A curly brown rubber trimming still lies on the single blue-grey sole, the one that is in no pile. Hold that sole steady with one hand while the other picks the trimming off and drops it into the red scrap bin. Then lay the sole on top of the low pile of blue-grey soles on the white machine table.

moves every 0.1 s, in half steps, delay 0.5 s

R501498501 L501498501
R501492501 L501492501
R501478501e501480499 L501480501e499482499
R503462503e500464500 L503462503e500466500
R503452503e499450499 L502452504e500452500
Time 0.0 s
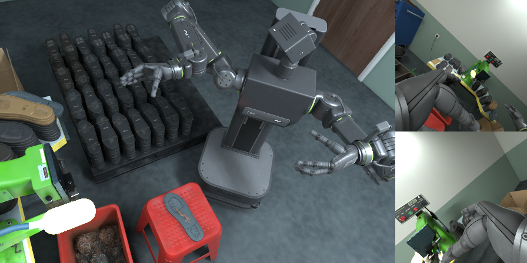C553 R474654398456516411410495544081t513490603i518589604m503590605r489590602l476588586e498656498 L584644348416518551548482586080t513510603i518411604m503411605r489410602l476412586e676691367

R502454504e497452497 L503454503e503454500
R500468503e499466499 L501468501
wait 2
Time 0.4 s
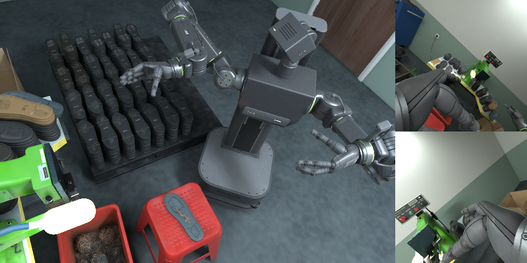C553 R474650398456516411410495544081t513490603i518589604m503590605r489590602l476588586e499653498 L584640348416518551548482586080t513510603i518411604m503411605r489410602l476412586e676688367

hold
hold
hold
Ri499500500m500493500r500498500
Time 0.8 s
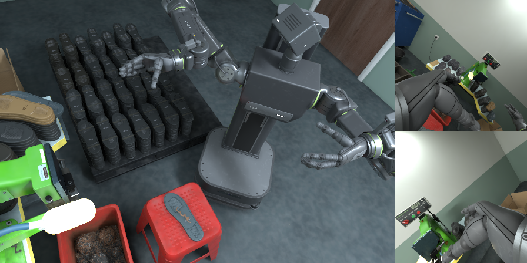C553 R474645398456516411410496544081t513490603i518589604m503590605r489590602l476588586e498647498 L584635348416518551548482586080t513510603i518411604m503411605r489410602l476412586e676682367

Ri497500500m500474495r500479500l501492504
Ri496500500m501455478r501454487l503466504
Ri496500500m502457461r502450465l506448486
Rm501475464r502468455l505457464
Rm501492480r501490470l503480463
Rm500499493r501499487l500497477
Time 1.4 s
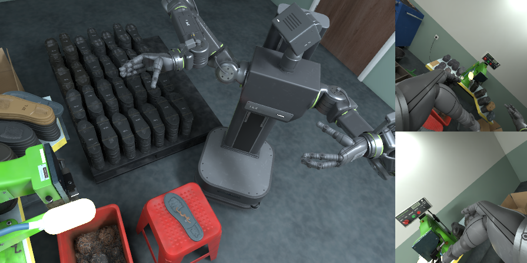C553 R474645398456516411410496544081t513490603i517589604m503579605r489584603l477586587e498647498 L584635348416518551548482586080t513510603i518411604m503411605r489410602l476412586e676682367

Rm500500498r500500496l500500494
R503506500500498500500t500503501i500493501l500500497 L500506503497500500500t500497501i500503501m500503500r500503500l500502501
R501530493506494500500t500508501i500487495 L490534502493500499500t500496501i500505501m500505500r500505500l500503502
R502560486513486501500t500511497i500485489r500500499e489514501 L480568501484500497500t500495501m500505500r500505500
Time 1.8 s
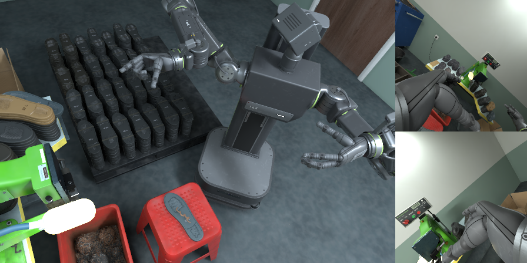C553 R474645398456516411410496544061t513489603i513589604m505537565r491534560l482532559e498647498 L584635348416518551548482586080t513510603i518411604m503411605r489410602l476412586e676682367

R500590479520480499500t500511492i500488487e484520499 L469600502478502494500t500494500i500505500m500505500r500505500
R501606474523476499500t500511487i501490492e479528497 L466616502474502493500t500495500i500505500m500505500r500505500l500503502
R503616473525476499500t500510489i500496497e471534490 L462624504474502493500t500495500i500505500m500505500r500505500l500504502
R504620471525474499500t500508493i500497499e469536486 L462626504474502493500t500495500i500505500m500505500r500505500
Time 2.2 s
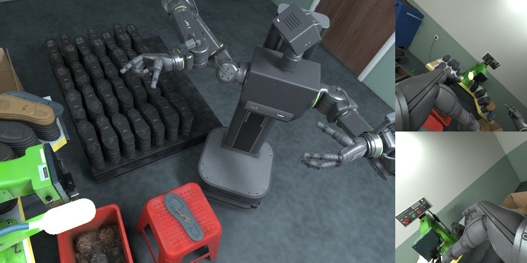C553 R474647397457517411410495542053t513493604i513581604m505537563r492534556l482532551e498647498 L584636348416519550548484586080t513508604i518414605m503413605r490413602l476414587e676683367

R507620471524474500500t500504498e464548484 L462628504473502492500t500495500i500505500m500505500r500505500l500503501
R508620473524474500500t500503499e454568483 L462628504473502492500t500495500i500505500m500505500r500505500l500503501
R511620472524474500500t500503499i500497499m500500499e451582480 L462628504471502493500t500495500i500505500m500505500r500505500
R514620472524474500500t500502500i500499500e452588481 L462628504471502493500t500495500i500505500m500505500r500505500l500505502
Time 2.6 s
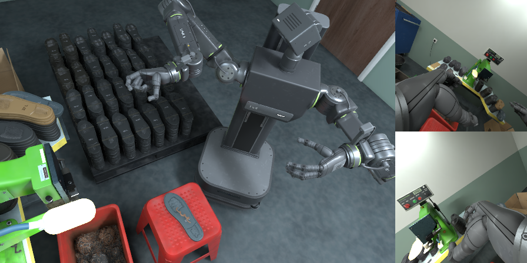C553 R474664393469528409405491530031t513508593i513566592m505537563r492534555l482532550e494652498 L578655348417528548548494587068t513501604i518421605m503419605r490419602l476417589e678693367

R518620471524472500500t500502500i500497500 L462630504471502493500t500495500i500505500m500505500r500505500l500510502
R520618472524472500500t500500501i500501500 L462628504473502492500t500495500i500505500m500505500r500505500
R523618472523472502500i500501500 L462628504474502493500t500496500i500505500m500505500r500505500
R524618473523472502500t500499500 L462628504474502493500t500496500i500505500m500505500r500505500l500504500
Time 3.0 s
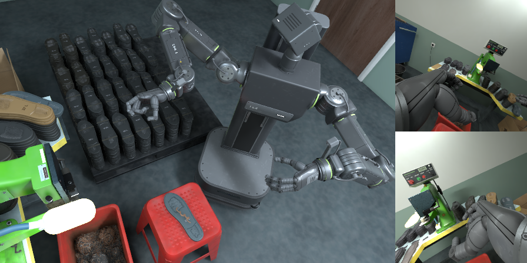C553 R475686388482541410402488514025t513513590i513565591m505537563r492534555l482532550e487662495 L571678348419540543549506587056t513495604i518427605m503426605r490425602l476421590e679703368

R527618473523472502500 L462630504471502493500t500496500i500505500m500505500r500505500l500504500
R528616474523472502500 L462630504471502493500t500496500i500505500m500505500r500505500l500504500
R533616476521472503500 L461628505471502493500t500496500i500505500m500505500r500505500l500504500
R535616475520472502500 L462628504473502492500t500496500i500505500m500505500r500505500l500504500e468554517
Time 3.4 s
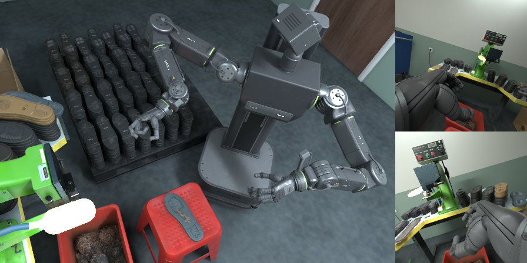C553 R479707382497553415401487495023t513515591i513564591m505537562r492534555l482532550e481674491 L564701348421550537551518584044t513490604i518433605m504432605r490432602l477431592e677713370

R538616475520470502500 L462628504473502492500t500496500i500505500m500505500r500505500l500504500e466554520
R541614475520470502500 L462628504471502493500t500496500i500505500m500505500r500505500l500505500e463556523
R544614478521470503500 L462630504471500493500t500496500i500505500m500505500r500505500l500505500e458560529
R547612478520470505500e516606476 L462630504471500493500t500496500i500506500m500505500r500505500l500505500e454560531
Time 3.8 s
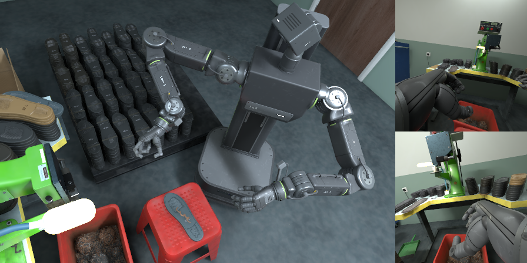C553 R484728378510564424404487477024t513514591i513564591m505537562r492534555l482532550e478687486 L557724348424558529553530579034t513485604i517439605m504438605r490438602l477436592e673724373

R550612477519470503500e520598475 L461630505473500494500t500495500i500506500m500505500r500505500l500505500
R551612479519470503500 L461630505474502493500t500495500i500506500m500505500r500505500l500506500
R554610479519468503500 L462628504473502492500t500495500i500506500m500505500r500505500l500506500
R556608480517468505500 L462628504471500493500t500495500i500506500m500505500r500505500l500506500
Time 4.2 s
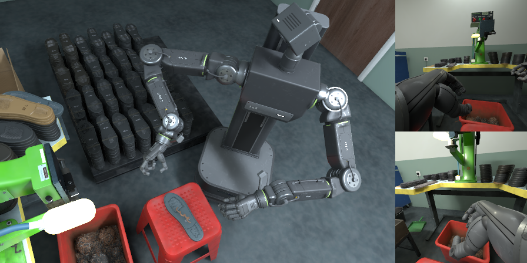C553 R491749374521573435409490459024t513514591i513564591m505537562r492534555l482532550e478704481 L550746348427566519556540573023t513481605i517446605m504444605r490444602l477442592e667734376

R557604481516468503500 L463628502471500493500t500495500i500506500m500505500r500505500l500506500
R557600484516470503500 L465622503473500494500t500495500m500505500r500505500l501506500
R552588484513472504500 L468608503476500494500t499495500m500505500r500505500
R543572488511478502500 L473588503481500494500t499495500r500503500
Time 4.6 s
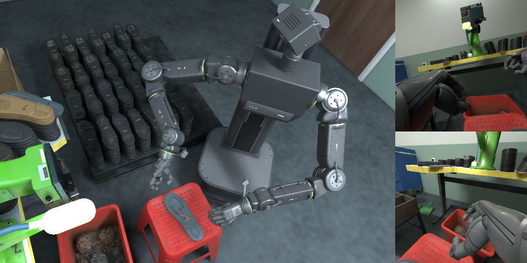C553 R500769370530580449419494442024t513514591i513564591m505537562r492534555l482532550e481720476 L543769348430571509558549565011t513475605i518453606m504450605r490450602l476448592e658743382

R526542491507486501500 L485554502t500494500
R513518498 L494524500494498497500t501495498i500501499m500502499
Lt502487495i499506498m500503498
Lt501496498i500501499m500501499
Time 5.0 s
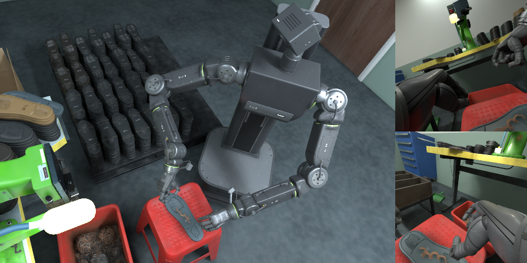C553 R509787367537585463431498428024t513514591i513564591m505537562r492534555l482532550e486731470 L536791348433574498561557555000t513470605i517459605m504457606r490456602l477455592e645750389

R501498501 L501498499500500500500t501495499i500501500
hold
Li500503499
L501498501
